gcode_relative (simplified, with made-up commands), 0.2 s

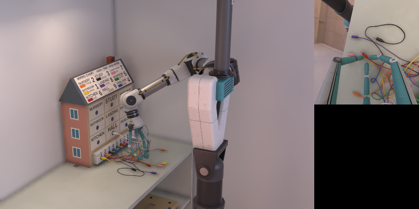R 450 -335 45, -33 9 -94, 90 -27 -34, 20, tips 0 -16 200, 14 8 200, -14 8 200. Base. Camera -472 1439 1011, 41 -85 -33, -90 -43 -1

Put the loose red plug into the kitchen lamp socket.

G91 G1 X-2.6 Y-1.5 Z-1.8 A0.3 B-0.4 C-4.0 S19.5
